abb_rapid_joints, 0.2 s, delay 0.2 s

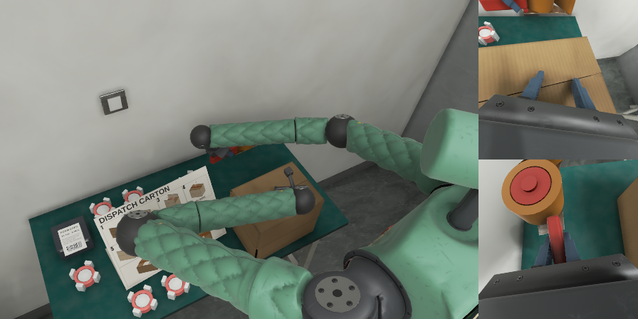R joints 63 14 -81 68 41 -111 137, 883 -88 158, 2 -61 -79, -100 -7 2, 22. L joints 70 24 -108 126 11 -76 89, 571 -120 229, 64 -35 -68, -49 -87 0, 55. Torso joints 910. Base. Camera 5 567 1375, 51 -41 -75, -59 -81 5
T_ROB_R: MoveAbsJ [62.9,13.9,-81.4,67.6,40.5,-110.6,136.6], vmax, fine, tool0;
T_ROB_R: g_MoveTo 21.8;
T_ROB_L: MoveAbsJ [69.7,23.9,-107.9,125.9,11.3,-75.6,88.6], vmax, fine, tool0;
T_ROB_L: g_MoveTo 54.8;
Set_torso [909.5];
Set_base [0.0,0.0,0.0];

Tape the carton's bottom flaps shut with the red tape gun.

T_ROB_R: MoveAbsJ [71.3,21.8,-86.8,84.5,62.0,-110.0,133.5], vmax, fine, tool0;
T_ROB_R: g_MoveTo 0.0;
T_ROB_L: MoveAbsJ [69.5,23.9,-108.0,125.6,11.6,-75.3,88.6], vmax, fine, tool0;
